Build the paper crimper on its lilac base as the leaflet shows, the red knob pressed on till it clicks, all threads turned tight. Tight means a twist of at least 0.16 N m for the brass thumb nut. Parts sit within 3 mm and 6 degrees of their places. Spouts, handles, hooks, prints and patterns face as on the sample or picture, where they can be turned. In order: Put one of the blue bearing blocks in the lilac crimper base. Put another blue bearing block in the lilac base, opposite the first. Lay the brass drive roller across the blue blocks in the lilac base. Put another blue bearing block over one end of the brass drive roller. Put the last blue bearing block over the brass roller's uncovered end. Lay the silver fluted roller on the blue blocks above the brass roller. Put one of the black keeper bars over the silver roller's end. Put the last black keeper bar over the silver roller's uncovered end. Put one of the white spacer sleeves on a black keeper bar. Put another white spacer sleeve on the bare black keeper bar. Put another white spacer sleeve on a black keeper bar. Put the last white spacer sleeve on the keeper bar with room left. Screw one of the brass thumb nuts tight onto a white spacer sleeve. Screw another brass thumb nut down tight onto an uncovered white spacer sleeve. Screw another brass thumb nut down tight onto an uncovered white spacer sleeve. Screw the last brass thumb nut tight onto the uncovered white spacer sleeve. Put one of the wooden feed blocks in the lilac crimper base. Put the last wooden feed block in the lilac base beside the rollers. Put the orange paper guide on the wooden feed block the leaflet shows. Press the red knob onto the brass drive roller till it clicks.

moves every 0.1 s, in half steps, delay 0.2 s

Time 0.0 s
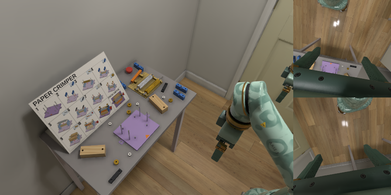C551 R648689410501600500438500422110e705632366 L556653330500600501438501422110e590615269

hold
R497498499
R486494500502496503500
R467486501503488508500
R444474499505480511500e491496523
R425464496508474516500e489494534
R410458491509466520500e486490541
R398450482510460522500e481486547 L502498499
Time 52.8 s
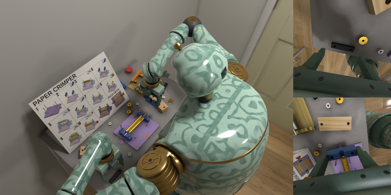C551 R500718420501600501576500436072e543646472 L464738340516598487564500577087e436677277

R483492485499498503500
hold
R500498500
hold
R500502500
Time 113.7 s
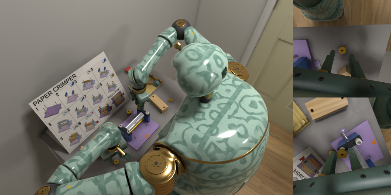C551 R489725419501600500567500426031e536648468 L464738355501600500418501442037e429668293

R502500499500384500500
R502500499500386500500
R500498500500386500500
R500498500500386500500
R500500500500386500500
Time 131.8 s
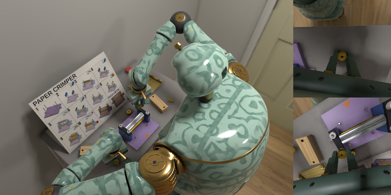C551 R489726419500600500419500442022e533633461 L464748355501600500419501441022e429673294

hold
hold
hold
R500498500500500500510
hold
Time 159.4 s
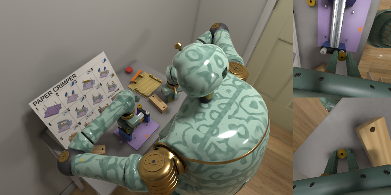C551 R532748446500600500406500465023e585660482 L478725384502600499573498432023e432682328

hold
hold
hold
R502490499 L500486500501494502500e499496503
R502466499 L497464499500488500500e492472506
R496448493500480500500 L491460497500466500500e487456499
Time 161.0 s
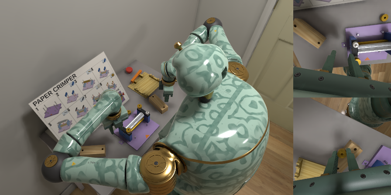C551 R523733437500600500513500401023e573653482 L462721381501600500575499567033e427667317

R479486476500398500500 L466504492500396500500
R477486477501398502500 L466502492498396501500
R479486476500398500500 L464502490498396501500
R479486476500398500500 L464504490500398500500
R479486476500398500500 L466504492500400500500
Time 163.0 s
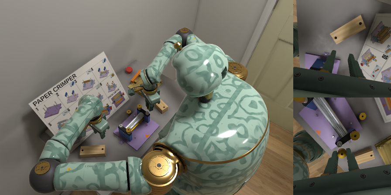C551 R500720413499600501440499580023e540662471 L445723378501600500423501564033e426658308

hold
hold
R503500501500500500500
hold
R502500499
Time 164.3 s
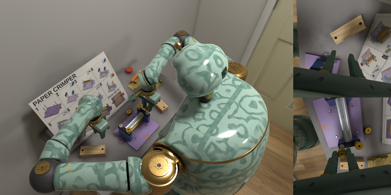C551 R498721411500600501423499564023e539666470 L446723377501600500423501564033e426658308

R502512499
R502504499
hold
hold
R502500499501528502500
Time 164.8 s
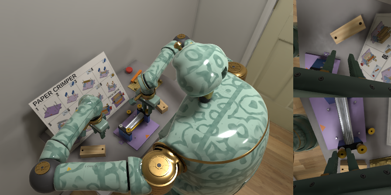C551 R498725411500600500423500564023e539668470 L446723378501600500423501564033e426658308

R502500499500558500500
R502500499500584500500
R501500497500600500500
R501500497500608500500e494476499
R501500497500610500500
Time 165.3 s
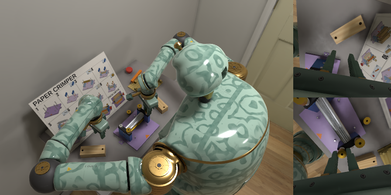C551 R498725411500600500468500595022e539663470 L446723378501600500423501564033e426658308

R501500497500612500500
R501500497500612500500
R501500497500612500500
R501500497498610501500
R501500497498610501500
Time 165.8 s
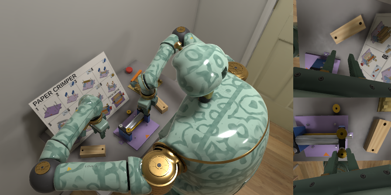C551 R498725411500600500563500578022e537656470 L446723378501600500423501564033e426658308

R501500497500612500500
R501500497500612500500
R499500498500610500500
R499500498500610500500
R499500498498612501500
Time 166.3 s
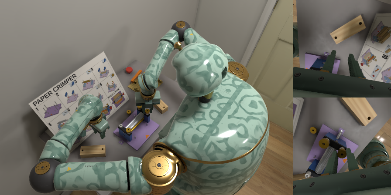C551 R498725411500600501599500489022e536647468 L446723378501600500423501564033e426658308

R499500498498612501500
R499500498498610501500
R499500498500610500500
R499500498500612500500
R499500498500612500500
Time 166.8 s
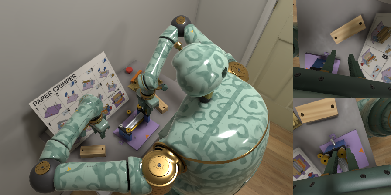C551 R498725411500600500554501416022e535641466 L446723378501600500423501564033e426658308

R499498498498610501500e497476488
R500498500498610501500
R500498500498612501500
R502498499500612500500
R502498499500610500500
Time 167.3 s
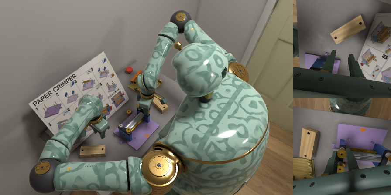C551 R498725411500600500448500414022e533631461 L446723378501600500423501564033e426658308

R502498499500610500500
R502498499500608500500
R502498499500594500500
R501498497500574500500
R501498497500542500500
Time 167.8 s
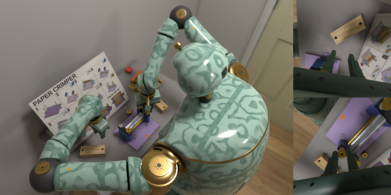C551 R498725411500600500401500485022e532624455 L446723378501600500423501564033e426658308

R501498497500516500500
hold
hold
R501498497500470500510
R501498497500438500509
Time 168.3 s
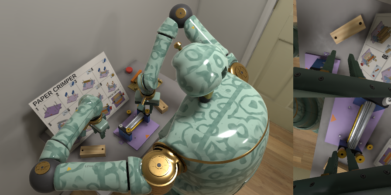C551 R498725411500600500401500512022e531620452 L446723378501600500423501564033e426658308

R502500499500410500500
R500500500500394500500
R500500500500388500500
R500500500500386500500
R502500499500386500500
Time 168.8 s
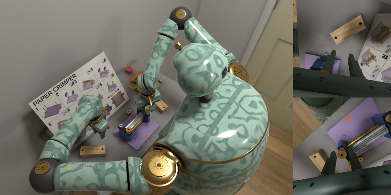C551 R498725411500600500415500447031e532626457 L446723378501600500423501564033e426658308

R502500499500386500500
R500498500500386500500
R500498500500386500500
R500500500501386502500
R502500499501386502500
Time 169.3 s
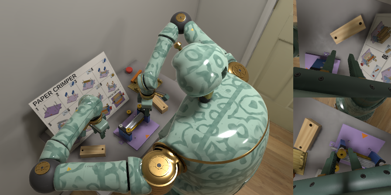C551 R498725411500600500512500401031e534636464 L446723377501600500423501564033e426658308

R502500499500386500500
R502500499500386500500e507538514
R500500500500386500500
R500498500501386502500
R500498500501386502500
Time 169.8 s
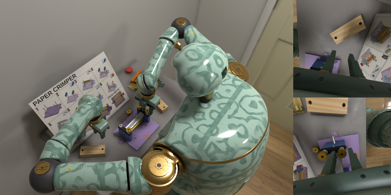C551 R498725411500600500591500459031e536646468 L446723378501600500423501564033e426658308

R502500499502386499500
R502500499502386499500
R500500500500386500500
R500500500498386501500
R502500499500384500500
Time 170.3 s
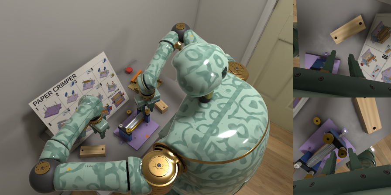C551 R498725411500600500582500558031e537653469 L445723377501600500423501564033e426658308

R502500499501386502500
R502498499501386502500e505538504
R500500500500386500500
R500500500500386500500
R500500500500386500500
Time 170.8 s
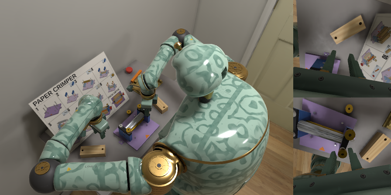C551 R498725411500600500492500600031e538663470 L446723377501600500423501564033e426658308

R502500499500388500500
R502500499500402500500
R500498500500428500478 L500500500
R502498499500484500500
R502498499500542500500
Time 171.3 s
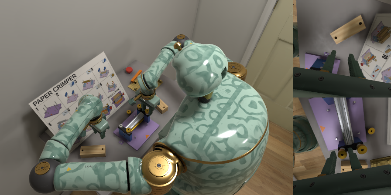C551 R498725411500600500417500556031e539670470 L445723378501600500423501564033e426658308

R501498497500584500500
R501498497500606500500
R502500496500614500500
R502500496500614500500e494470499
R502500496500614500500
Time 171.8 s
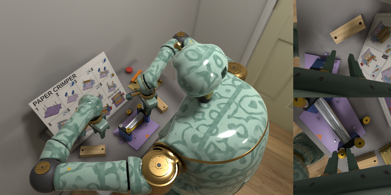C551 R498725411500600500463500593022e539665470 L446723378501600500423501564033e426658308

R502500496500616500500
R502500496500616500500
R502500496500614500500
R502500496499614498500
R502500496497616499500e497476495
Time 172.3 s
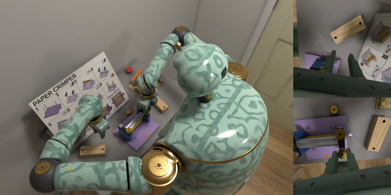C551 R498725411500600501568500573022e537655470 L445723378501600500423501564033e426658308

R502500496498616501500
R502500496500614500500
R502500496500614500500
R499500496498614501500
R499500496498616501500
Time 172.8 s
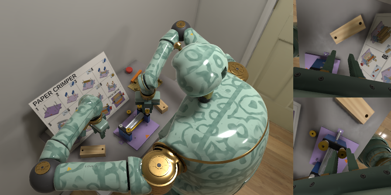C551 R498725411500600501598500479022e536647468 L445723378501600500423501564033e426658308

R499500496498616501500
R499500496500614500500
R501500497500614500500
R501500497498616501500
R501500497498616501500
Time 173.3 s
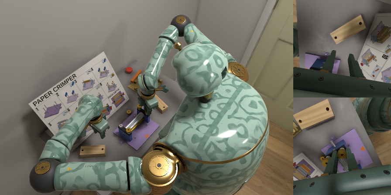C551 R498725411500600501532501405022e534638464 L446723378501600500423501564033e426658308

R501502497498614501500e494472485
R499502498500614500500
R501502497500614500500
R501502497500614500500
R501502497498614501500
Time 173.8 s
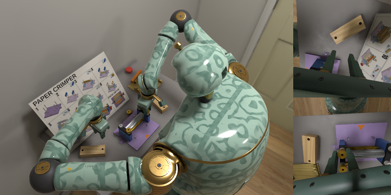C551 R498725411500600501443500418022e533631461 L446723378501600500423501564033e426658308

R501502497498612501500
R502502499500598500500
R502502499500578500500
R502502499500544500500
R503502498500516500500
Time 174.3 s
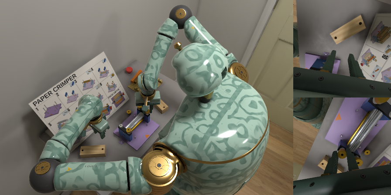C551 R498725411500600500400500505022e531621453 L445723377501600500423501564033e426658308

hold
hold
R502502499500470500510
R502502499500438500509e506526527
R500500500500410500500
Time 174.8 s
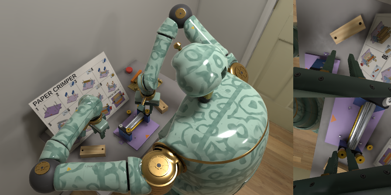C551 R498725411500600500400500505030e531621452 L445723377501600500423501564033e426658308

R500500500500396500500
R500500500500388500500
R500500500500386500500
R500498500500386500500
R502498499500386500500
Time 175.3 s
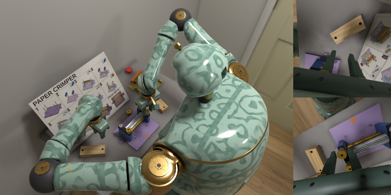C551 R498726411500600500435500424031e533630460 L445723377501600500423501564033e426658308

R502500499500386500500
R502500499500386500500
R500500500500386500500
R500500500501386502500
R500500500501386502500
